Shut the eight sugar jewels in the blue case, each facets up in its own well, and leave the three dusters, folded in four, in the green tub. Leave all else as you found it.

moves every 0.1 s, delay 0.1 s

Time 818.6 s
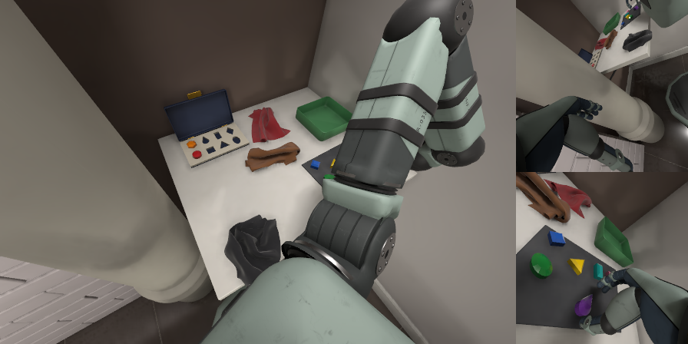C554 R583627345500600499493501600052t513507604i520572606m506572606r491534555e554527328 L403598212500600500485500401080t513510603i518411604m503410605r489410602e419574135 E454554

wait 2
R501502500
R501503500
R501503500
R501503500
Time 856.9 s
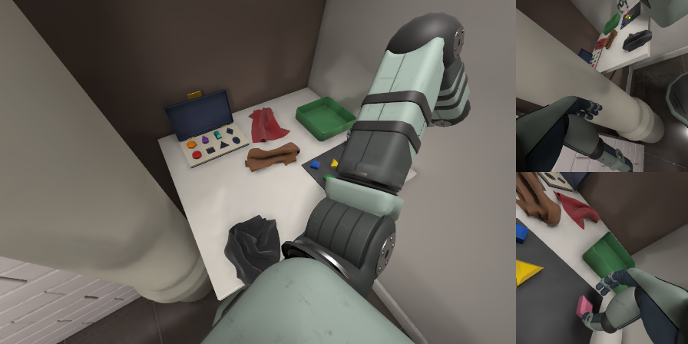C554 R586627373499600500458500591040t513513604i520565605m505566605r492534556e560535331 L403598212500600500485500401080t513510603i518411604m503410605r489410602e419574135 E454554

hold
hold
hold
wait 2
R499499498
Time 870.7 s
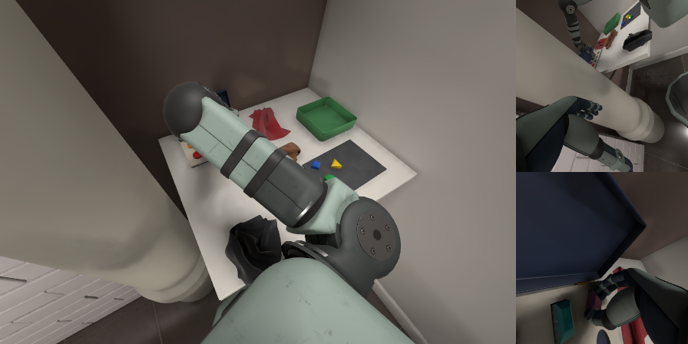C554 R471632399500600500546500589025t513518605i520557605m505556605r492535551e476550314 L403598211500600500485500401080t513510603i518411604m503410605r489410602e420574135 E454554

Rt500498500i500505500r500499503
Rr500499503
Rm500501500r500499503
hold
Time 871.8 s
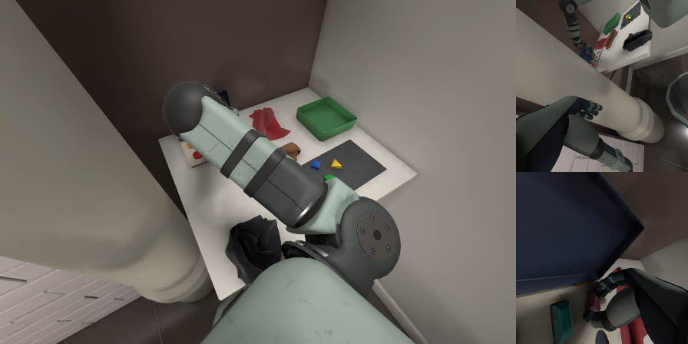C554 R471631399500600500546500589034t513516605i520562605m505562605r492534555e476549313 L403598211500600500485500401080t513510603i518411604m503410605r489410602e420574135 E454554

R501486500
R502487500
R502489500
R501491501
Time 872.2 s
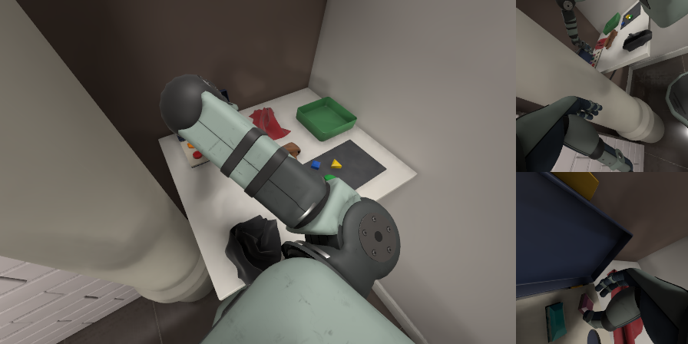C554 R471625399500600500547500589034t513516605i520562605m505562605r492534555e476546312 L403598211500600500485500401080t513510603i518411604m503410605r489410602e420574135 E454554

hold
hold
hold
R505496497500498500500t500497500i500503500m500503500
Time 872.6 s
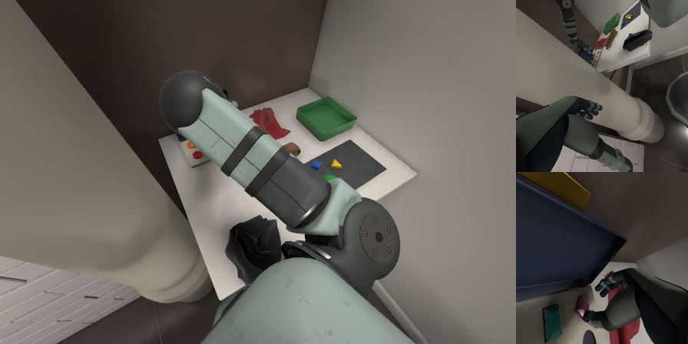C554 R471623399500600500546500589034t513516605i520562605m505562605r492534555e477545312 L403598212500600500485500401080t513510603i518411604m503410605r489410602e420574135 E454554

R510492495500496500500t500496500i500504500m500504500
R514488493500493501500i500504500
R518485491500490501500
R522483488500488500500e509477490
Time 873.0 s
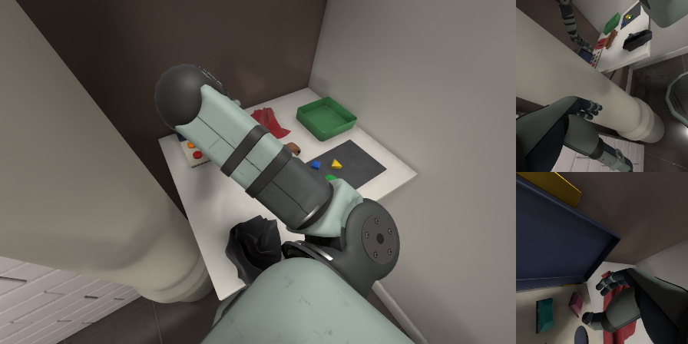C554 R475620397500600500541500591040t512513605i520566605m505566605r492534555e477541309 L403598211500600500485500401080t513510603i518411604m503410605r489410602e420574135 E454554

R525484486500486500500e516471493
R526487486500485500500e520472496
R527491486500485500500
R527496485499485500500
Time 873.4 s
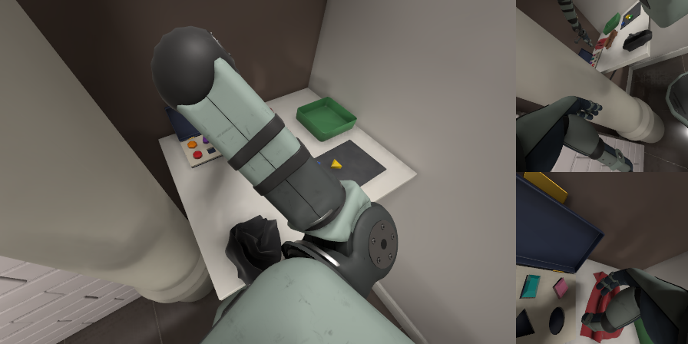C554 R485614392500600501521499598042t512512605i520567605m505566605r492534555e483529306 L403598212500600500485500401080t513510603i518411604m503410605r489410602e420574135 E454554

R526498486499485500500
R527499486500485500500
R527500486500485500500
R527500486500485501500
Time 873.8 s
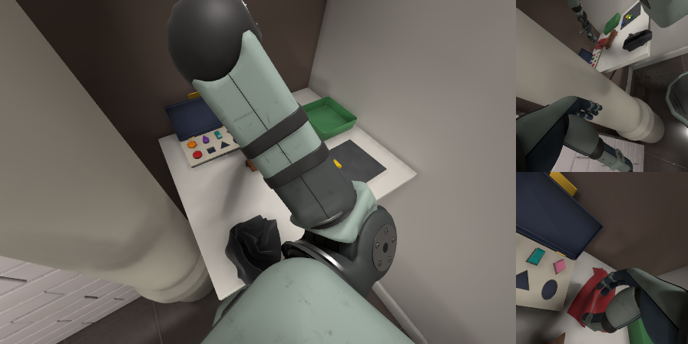C554 R496612385500600500498500600042t512512605i520567605m505566605r492534555e490522305 L403598212500600500485500401080t513510603i518411604m503410605r489410602e420574135 E454554

R527500486500485501500
R527500486500485500500e522492510
R527500486500485500500e521494511
R526500486500485500500
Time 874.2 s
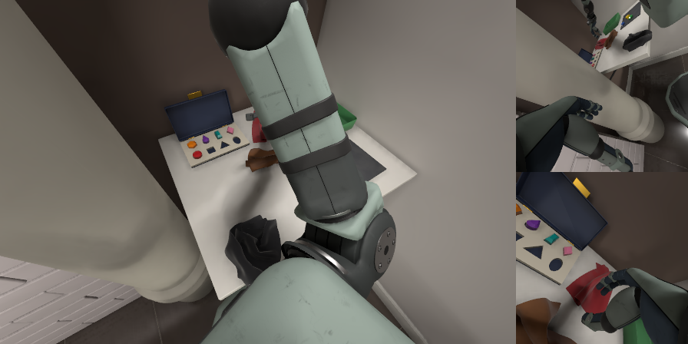C554 R507613379500600500475500597042t512512605i520567605m505566605r492534555e500517309 L403598212500600500485500401080t513510603i518411604m503410605r489410602e420574135 E454554

R527501485500485500500
R527501486499485500500
R527500486499485500500
R526500486500485500500
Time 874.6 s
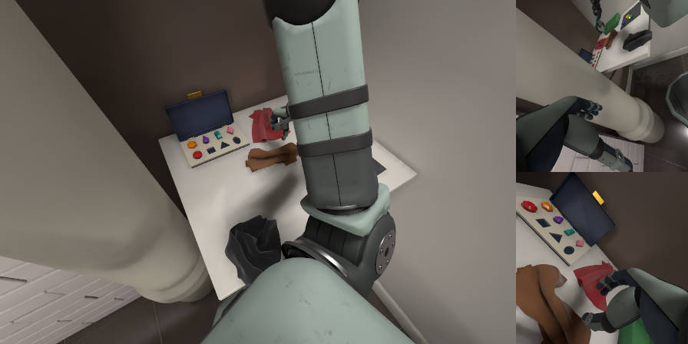C554 R519613373500600500454500589042t512512605i520567605m505566605r492534555e514514314 L403599212500600500485500401080t513510603i518411604m503410605r489410602e420574135 E454554

R526500485500484500500
R526501485500484500500
R527502486500485500500e524505509
R527505486500485500500e517510514
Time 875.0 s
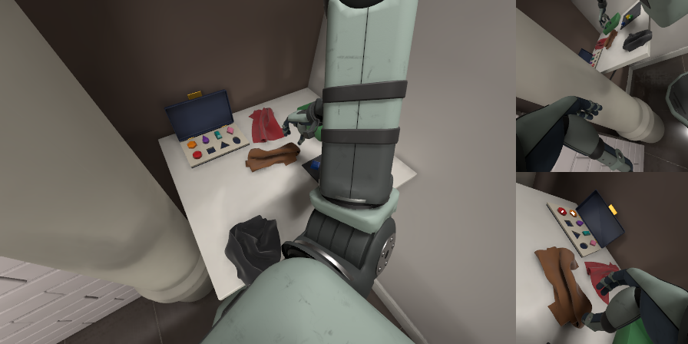C554 R530614366500600500434500575042t512512605i520567605m505566605r492534555e529513316 L403599212500600500485500401080t513510603i518411604m503410605r489410602e420574135 E454554

R526509486500485500500e521512515
R526515486500485500500
R526519486500486500500
R524520487500487500500
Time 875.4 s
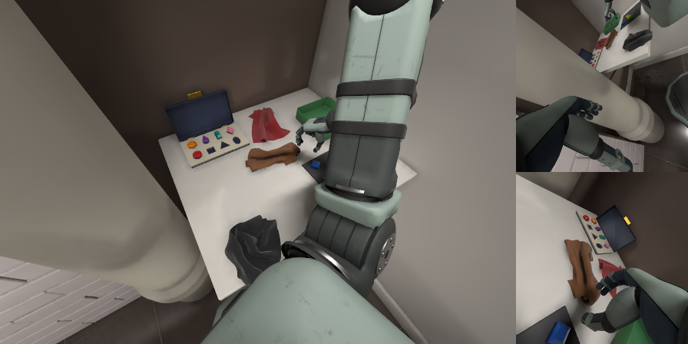C554 R541618360500600500419500558042t512512605i520567605m505566605r492534555e539518322 L403599212500600500485500401080t513510603i518411604m503410605r489410602e420574135 E454554

R519518490500489500500
R514514492500492500500
R509510494500495500500
R505505496
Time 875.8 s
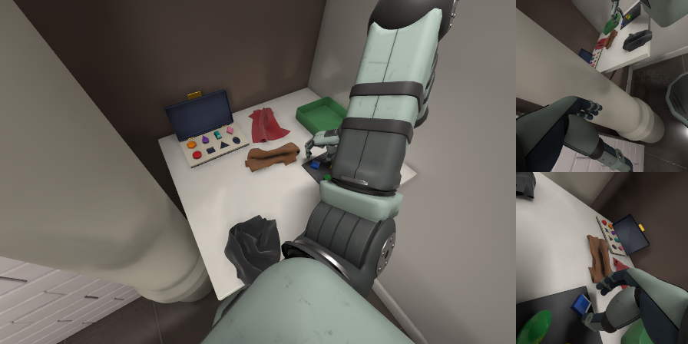C554 R549626356500600500410500544042t512512605i520567605m505566605r492534555e548524327 L403598212500600500485500401080t513510603i518411604m503410605r489410602e419574135 E454554

R502502498500499500500
hold
hold
hold
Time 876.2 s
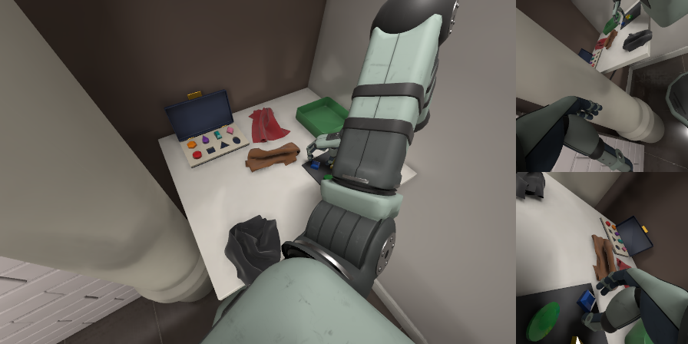C554 R551627355500600500409500542042t512512605i520567605m505566605r492534555e550526328 L403598212500600500485500401080t513510603i518411604m503410605r489410602e419574135 E454554

hold
R500499499
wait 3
R499501500
R497503500
R497504500
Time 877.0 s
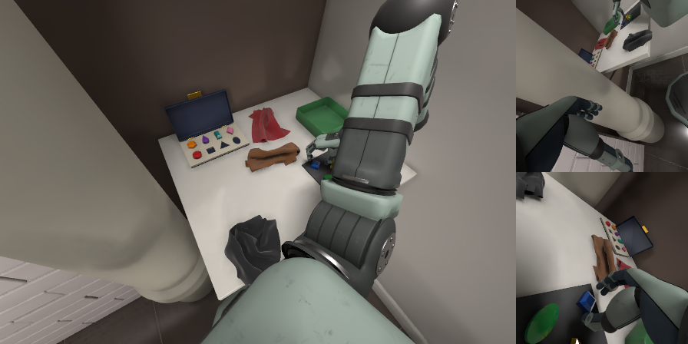C554 R550628355500600500409500542042t512512605i520567605m505566605r492534555e549526328 L403598212500600500485500401080t513510603i518411604m503410605r489410602e419574135 E454554

R497504501
R498504501
R499504500
R500504499
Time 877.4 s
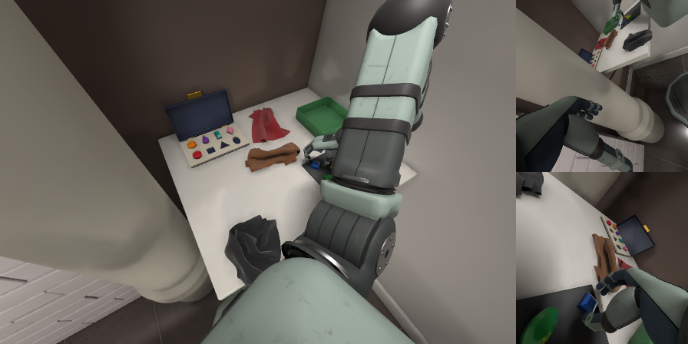C554 R549630355500600500409500542042t512512605i520567605m505566605r492534555e549527329 L403598212500600500485500401080t513510603i518411604m503410605r489410602e419574135 E454554

R501504499
R501504499
R501504499
R500504499
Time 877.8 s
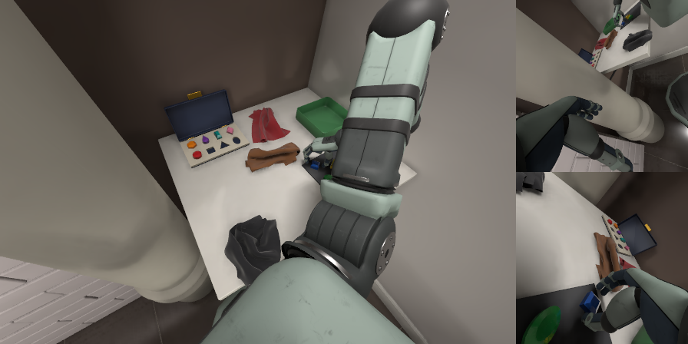C554 R549632355500600500409500542042t512512605i520567605m505566605r492534555e550528330 L403598212500600500485500401080t513510603i518411604m503410605r489410602e419574135 E454554

R500504499
R501503499
hold
hold
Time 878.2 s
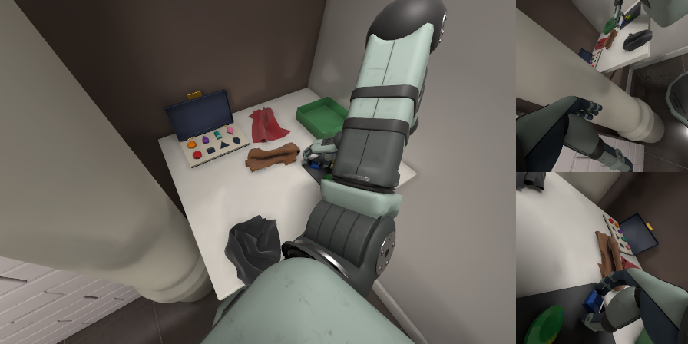C554 R549633355500600500409500542042t512512605i520567605m505566605r492534555e550529331 L403598212500600500485500401080t513510603i518411604m503410605r489410602e419574135 E454554

Rt500502500m500499500
Rt500505500i500496500m500496500
Rt500506500i500495500m500495500
Rt500505500i500495500m500495500
Rt500504500i500495500m500495500
Rt500504500i500495500m500495500
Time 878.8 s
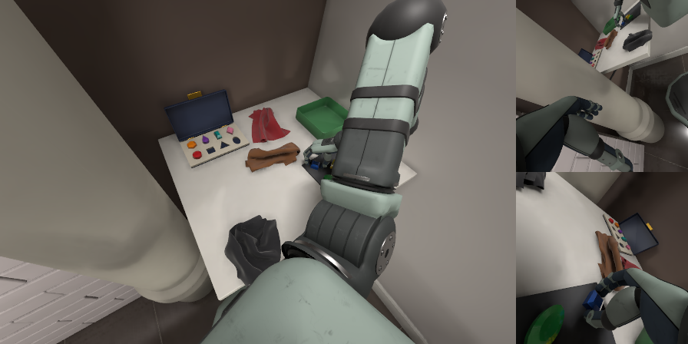C554 R549633355500600500409500542032t513518605i520562605m505561605r492534555e550529331 L403598212500600500485500401080t513510603i518411604m503410605r489410602e419574135 E454554

Rt500504500i500495500m500494500
Rt500505500i500495500m500494500
Rt500500499i500495500m500500499
Rt500503499i500499500m500498499
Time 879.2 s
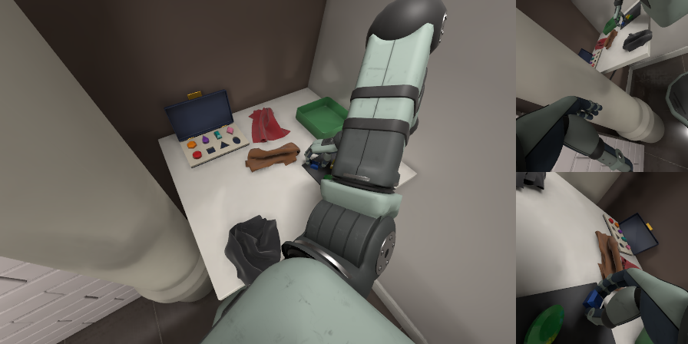C554 R549633355500600500409500542023t513520605i520557605m505556606r492534555e550529331 L403598212500600500485500401080t513510603i518411604m503410605r489410602e419574135 E454554

Rt500506499m500497499r500501498
Rr500500498
Ri500499499r500500497
Ri499498499r500500498
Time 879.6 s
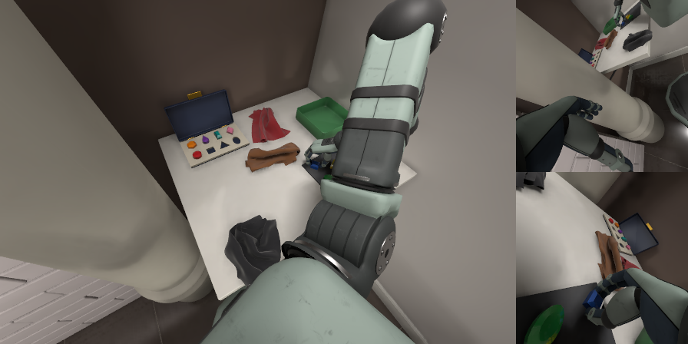C554 R549633355500600500409500542023t513521605i520557606m505556606r492534554e550529331 L403598212500600500485500401080t513510603i518411604m503410605r489410602e419574135 E454554

hold
hold
hold
hold
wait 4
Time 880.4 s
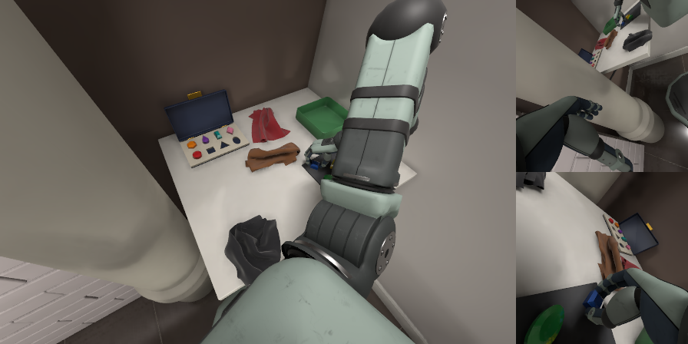C554 R549633355500600500409500542023t513521605i519557605m505556606r492534552e550529331 L403598212500600500485500401080t513510603i518411604m503410605r489410602e419574135 E454554

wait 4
R500496500
R500492500
R499488499500501500500
R497484499
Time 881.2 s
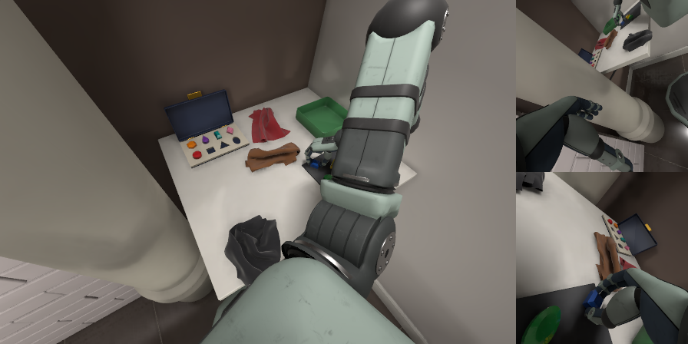C554 R548631355500600500409500542023t513521605i519557605m505556606r492534552e550528330 L403598212500600500485500401080t513510603i518411604m503410605r489410602e419574135 E454554

R493479501500501500500
R488476502500502500500
R482475503500504500500
R476477504500504500500
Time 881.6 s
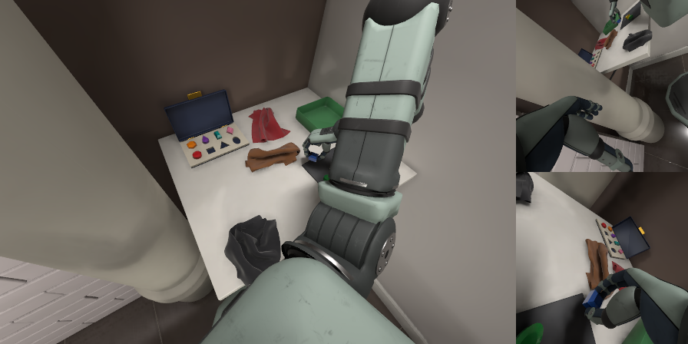C554 R544622356500600500410500545023t513521605i519557605m505556606r492534552e544522326 L403598212500600500485500401080t513510603i518411604m503410605r489410602e419574135 E454554

R470480505500505500500
R466484506500506500500
R462488506500507501500
R460492507500508501500
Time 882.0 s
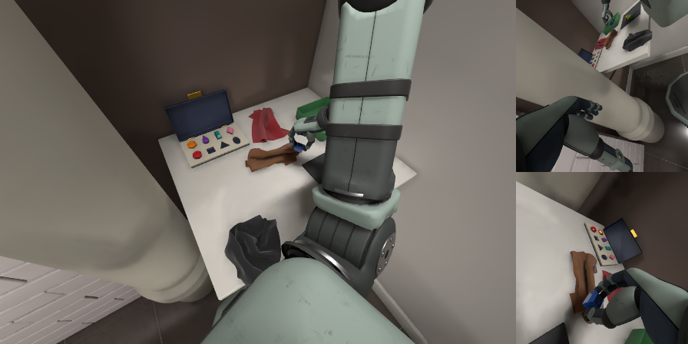C554 R530614359500600500415500552023t513521605i519557605m505556606r492534552e533515320 L403598212500600500485500401080t513510603i518411604m503410605r489410602e419574135 E454554

R459496508500508500500
R457499508500508500500
R456500508500508500500
R457499508500508500500
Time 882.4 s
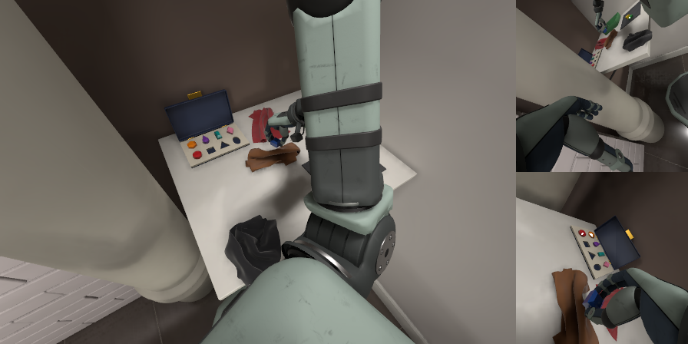C554 R511613363500600500422500562023t513521605i519557605m505556606r492534552e518514315 L403598212500600500485500401080t513510603i518411604m503410605r489410602e420574135 E454554

R457499508500508500500e460508485
R456500508500508501500
R456500508500508501500
R458500508500508500500
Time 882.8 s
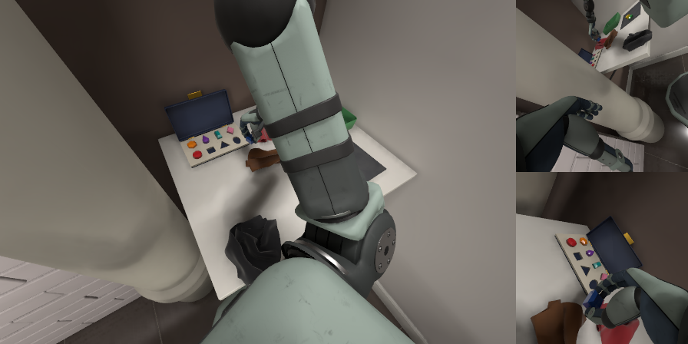C554 R492612367500600499430500571023t513521605i519557605m505556606r492534552e501516308 L403598212500600500485500401080t513510603i518411604m503410605r489410602e420574135 E454554

R458502508500508500500
R460504508500508500500e482508489
R462507508501507500500e493504496
R465510507501507501500e496504502
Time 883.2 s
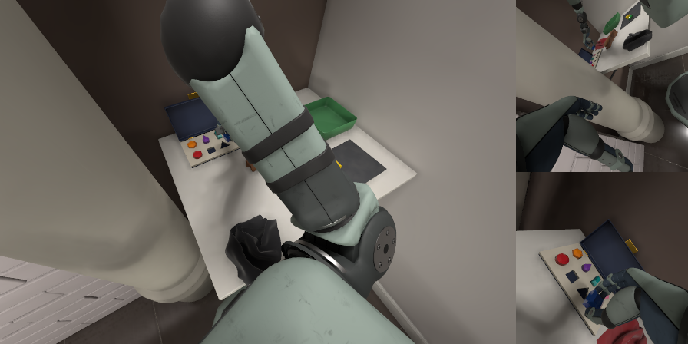C554 R473614370500600499439501579023t513521605i519557605m505556606r492534552e490521302 L403598212500600500485500401080t513510603i518411604m503410605r489410602e420574135 E454554

R471513506500506501500e494508506
R475516505500505500500e490512506
R481518504500504500500e492513508
R487518503e496511511
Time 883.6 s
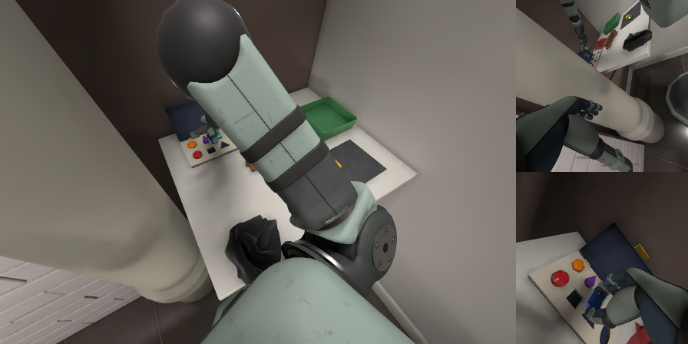C554 R459620373500600499446500584023t513521605i519557605m505556606r492534552e487524303 L403598212500600500485500401080t513510603i518411604m503410605r489410602e420574135 E454554

R493516502501501500500e496509509
R497513500
R500510500
R501506500
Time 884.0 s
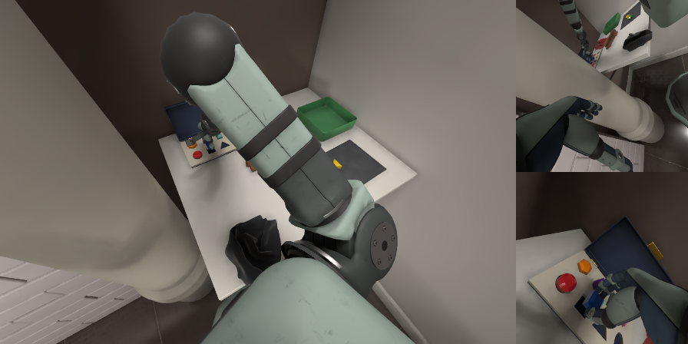C554 R456627373500600500447500585023t513521605i519557605m505556606r492534552e485528307 L403598212500600500485500401080t513510603i518411604m503410605r489410602e420574135 E454554

hold
hold
R502500500
hold
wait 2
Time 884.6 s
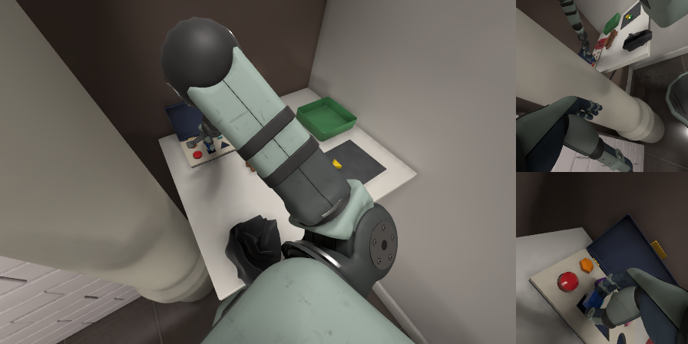C554 R456628374500600500447500585023t513521605i519557605m505556606r492534552e485529308 L403598212500600500485500401080t513510603i518411604m503410605r489410602e420574135 E454554

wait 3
R502501500500501500500
R501502500
R501503499
R501503500500501500500
R502503500
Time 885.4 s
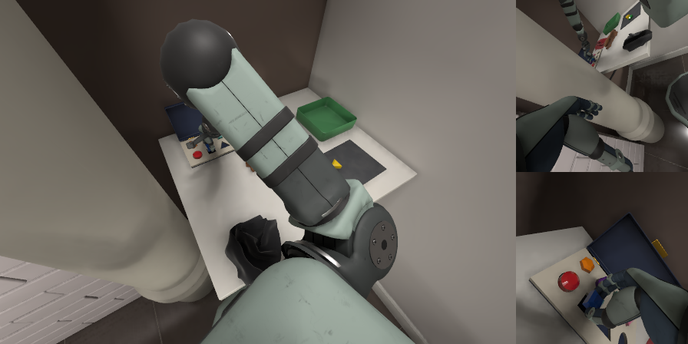C554 R456629373500600500448500585023t513521605i519557605m505556606r492534552e484530308 L403598212500600500485500401080t513510603i518411604m503410605r489410602e420574135 E454554

R501502499
hold
hold
R502500500
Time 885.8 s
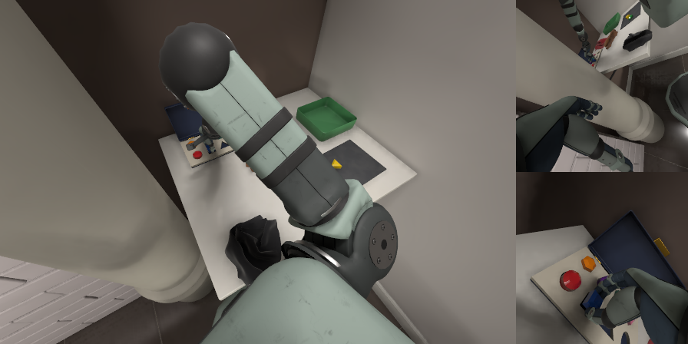C554 R456631373500600500449500586023t513521605i519557605m505556606r492534552e484530308 L403598212500600500485500401080t513510603i518411604m503410605r489410602e420574135 E454554

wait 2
R501501500
hold
R501501500
R501501500
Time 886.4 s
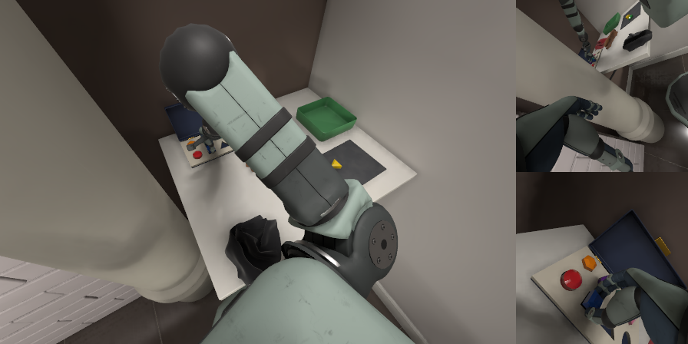C554 R456631373500600500449500586023t513521605i519557605m505556606r492534552e484531308 L403598212500600500485500401080t513510603i518411604m503410605r489410602e420574135 E454554

R501501500
hold
R501500500
R501501500
hold
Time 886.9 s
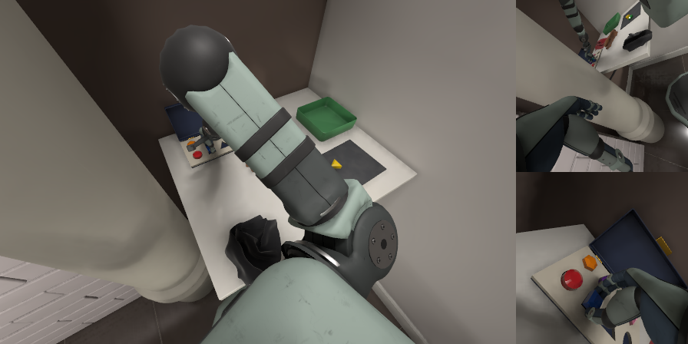C554 R456632373500600500449500586023t513521605i519557605m505556606r492534552e483531308 L403598212500600500485500401080t513510603i518411604m503410605r489410602e420574135 E454554

R502501500
hold
hold
R501501500
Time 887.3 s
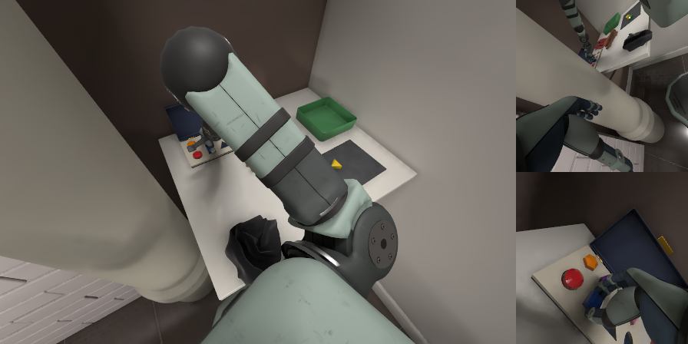C554 R456632373500600500449500586023t513521605i519557605m505556606r492534552e483532309 L403598212500600500485500401080t513510603i518411604m503410605r489410602e420574135 E454554

hold
R501499500
hold
hold
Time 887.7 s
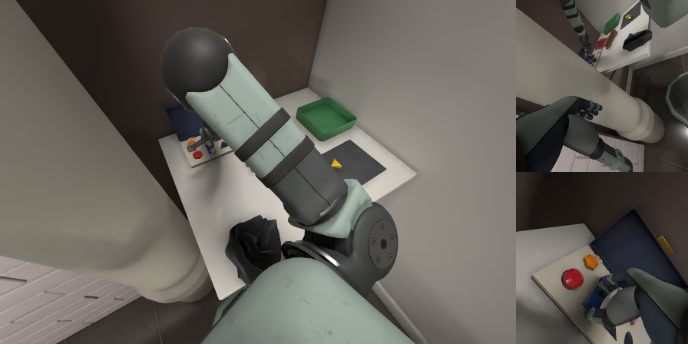C554 R456632373500600500449500586023t513521605i519556605m505556606r492534552e483532309 L403598212500600500485500401080t513510603i518411604m503410605r489410602e420574135 E454554

hold
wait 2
Rt499504499i501499500r500501499
Rt500502500i500499500m500499500r500500499
Rt500499500i499500500m500501500r500499500
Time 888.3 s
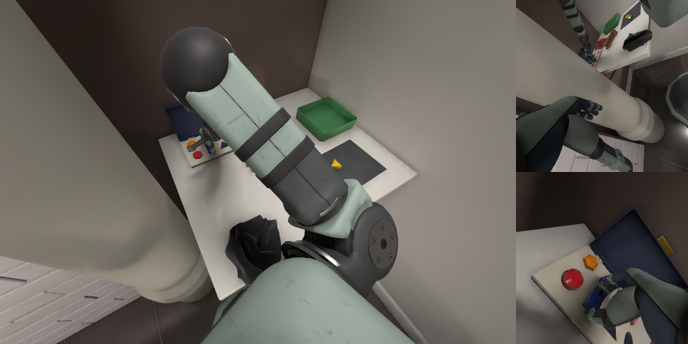C554 R456632373500600500449500586023t512521605i520557605m505556606r492535551e483532309 L403598212500600500485500401080t513510603i518411604m503410605r489410602e420574135 E454554

Ri499501500r500499501
Rt500499500m500501500
Rt500499500i500502500m500501500
Rt500497500i500503500m500503500
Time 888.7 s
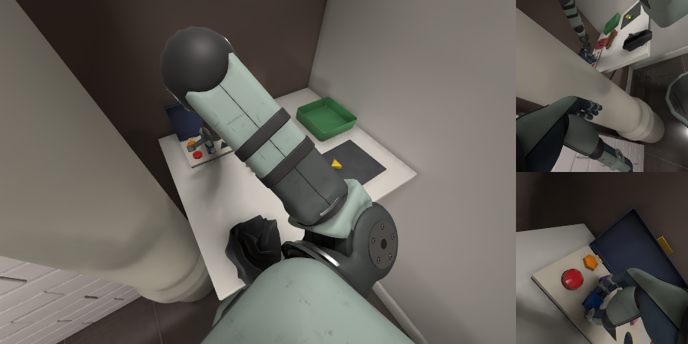C554 R456632373500600500449500586026t512519605i519558605m505557606r492534552e483532309 L403598212500600500485500401080t513510603i518411604m503410605r489410602e420574135 E454554

Rt500496500i500504500m500505500
Ri500502500m500504500
Rm500502500
hold
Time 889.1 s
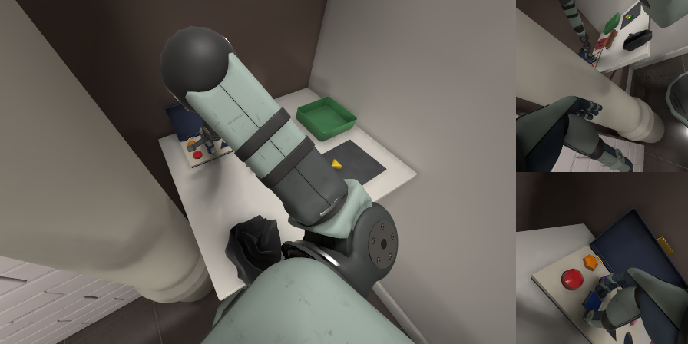C554 R456632373500600500449500586034t512515605i519561605m505562606r492534552e483532309 L403598212500600500485500401080t513510603i518411604m503410605r489410602e420574135 E454554

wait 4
R502497500
R502494500
R501490500t500501500i501501500m500501500r500500501
R501488499r500500502
